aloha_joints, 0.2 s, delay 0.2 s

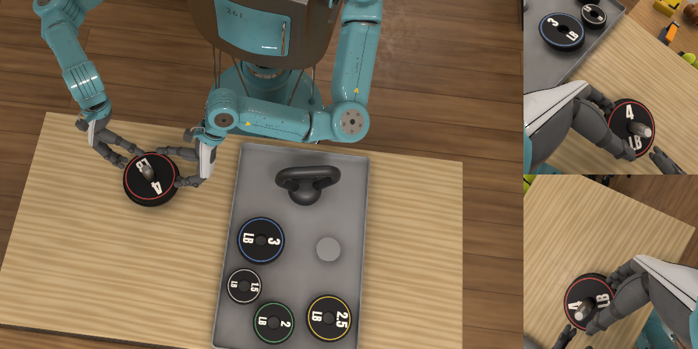R joints 73 43 -53 101 71 -89 139, 570 -168 89, 20 77 -60, 17 -63 -76, 75, tips 15 -10 124, 21 83 129, 5 77 126. L joints 75 14 -66 99 44 -85 156, 563 -54 84, 27 -80 -53, -42 -60 68, 76, tips 15 11 123, 20 -82 129, 5 -77 125. Torso joints 250. Base. Camera 943 272 1313, -33 -10 -94, -31 95 1
[1.305, 0.252, -1.151, 1.721, 0.775, -1.478, 2.715, 0.79, 0.015, 0.011, 0.123, 0.020, -0.082, 0.129, 0.005, -0.077, 0.125, 1.267, 0.757, -0.926, 1.760, 1.232, -1.550, 2.421, 0.79, 0.015, -0.010, 0.124, 0.021, 0.083, 0.129, 0.005, 0.077, 0.126, 0.250, 0.000, 0.000, 0.000]

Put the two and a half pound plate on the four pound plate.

[1.303, 0.261, -1.143, 1.725, 0.782, -1.472, 2.707, 1.00, 0.015, 0.011, 0.123, 0.021, -0.104, 0.125, 0.004, -0.103, 0.125, 1.263, 0.762, -0.921, 1.761, 1.237, -1.545, 2.416, 1.00, 0.015, -0.011, 0.123, 0.021, 0.104, 0.125, 0.004, 0.105, 0.125, 0.250, 0.000, 0.000, 0.000]
